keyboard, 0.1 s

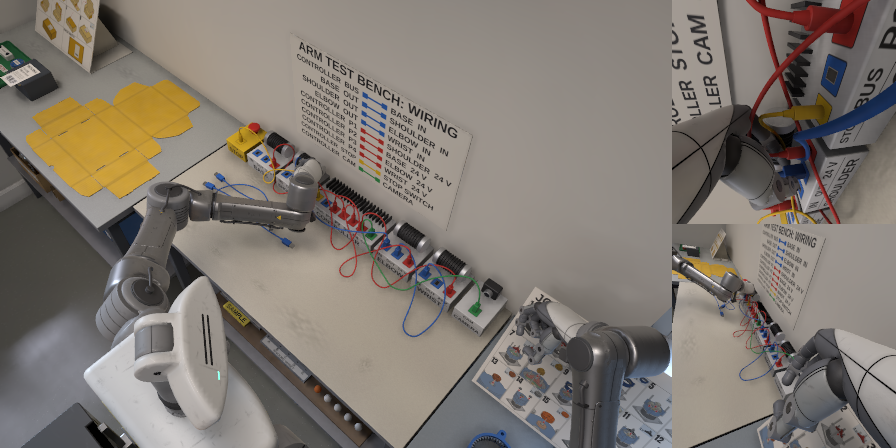R 357 937 436, -34 94 -3, -8 0 100, 10, tips 17 32 122, 18 70 124, 6 47 80, -11 43 71. L -116 1182 1091, -55 63 55, -68 5 -73, 5, tips 16 -35 134, 17 -66 135, 7 -47 75, -11 -44 68. Base. Camera 2058, 0 79 61, 100 0 0

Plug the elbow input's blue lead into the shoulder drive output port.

R> s1 L> r3 s1 z10 index 0 -1 0 middle 0 0 1 ring 0 1 2
